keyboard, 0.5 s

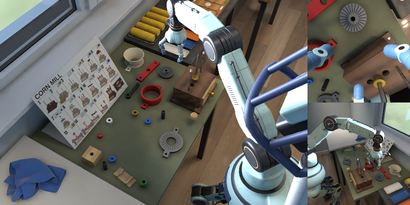R 101 1006 1098, 0 100 1, 99 0 -15, 84, tips 0 -50 147, 43 25 146, -43 25 146. Base. Camera 1190, 0 78 62, 100 0 0

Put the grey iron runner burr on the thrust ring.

> a30 f98 w37 q8
